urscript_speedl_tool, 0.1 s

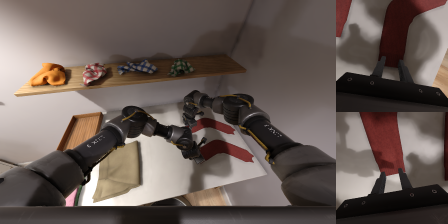R 154 700 477, 8 100 5, 46 1 -89, 35. L 192 701 266, 42 88 21, 45 0 -89, 35. Base. Head 0 48. Camera 1527, 0 74 67, 100 0 0

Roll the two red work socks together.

speedl(in_tool([-0.009, -0.002, 0.021, 0.00, 0.00, 0.00]), a=5) # right
rq_move(174) # right
speedl(in_tool([-0.012, -0.002, 0.017, 0.00, 0.00, 0.00]), a=5) # left
rq_move(173) # left
set_base([0.000, 0.000, 0.00])
set_head([0.00, 0.00])
